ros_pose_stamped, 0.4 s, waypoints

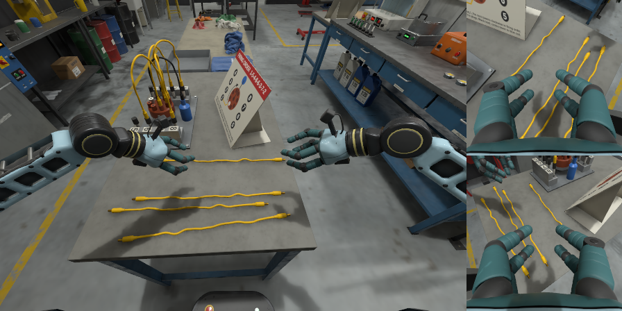R 460 -163 232, 39 70 -60, 87 -49 0, 34, tips 19 -25 131, 19 25 131, -19 25 131, -19 -25 131. L 472 143 194, 39 -53 -75, -80 -60 1, 34, tips 19 25 131, 19 -25 131, -19 -25 131, -19 25 131. Base. Head 0 49. Camera 133 -4 590, 66 0 -75, 0 -100 0
right_pose: {position: {x: 0.4599, y: -0.1626, z: 0.2321}, orientation: {x: -0.771, y: -0.453, z: -0.386, w: 0.227}}
right_gripper: {position: 0.0340}
right_thumb: {thumb_x: 0.0187, thumb_y: -0.0252, thumb_z: 0.1311}
right_index: {index_x: 0.0186, index_y: 0.0250, index_z: 0.1315}
right_middle: {middle_x: -0.0186, middle_y: 0.0249, middle_z: 0.1312}
right_ring: {ring_x: -0.0186, ring_y: -0.0253, ring_z: 0.1314}
left_pose: {position: {x: 0.4715, y: 0.1433, z: 0.1938}, orientation: {x: 0.837, y: -0.419, z: 0.313, w: 0.161}}
left_gripper: {position: 0.0338}
left_thumb: {thumb_x: 0.0190, thumb_y: 0.0248, thumb_z: 0.1312}
left_index: {index_x: 0.0186, index_y: -0.0252, index_z: 0.1311}
left_middle: {middle_x: -0.0186, middle_y: -0.0251, middle_z: 0.1312}
left_ring: {ring_x: -0.0186, ring_y: 0.0249, ring_z: 0.1313}
base: {forward: 0.0000, left: 0.0000, turn_left: 0.000}
head: {pan: -0.002, tilt: 0.851}

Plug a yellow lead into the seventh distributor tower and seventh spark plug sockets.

right_pose: {position: {x: 0.4595, y: -0.1614, z: 0.2325}, orientation: {x: -0.772, y: -0.453, z: -0.385, w: 0.226}}
right_gripper: {position: 0.0343}
right_thumb: {thumb_x: 0.0187, thumb_y: -0.0255, thumb_z: 0.1310}
right_index: {index_x: 0.0186, index_y: 0.0251, index_z: 0.1314}
right_middle: {middle_x: -0.0186, middle_y: 0.0247, middle_z: 0.1312}
right_ring: {ring_x: -0.0186, ring_y: -0.0254, ring_z: 0.1313}
left_pose: {position: {x: 0.4710, y: 0.1445, z: 0.1939}, orientation: {x: 0.837, y: -0.418, z: 0.314, w: 0.162}}
left_gripper: {position: 0.0340}
left_index: {index_x: 0.0186, index_y: -0.0255, index_z: 0.1310}
left_middle: {middle_x: -0.0186, middle_y: -0.0252, middle_z: 0.1311}
left_ring: {ring_x: -0.0186, ring_y: 0.0250, ring_z: 0.1313}
base: {forward: 0.0147, left: -0.0290, turn_left: 0.032}
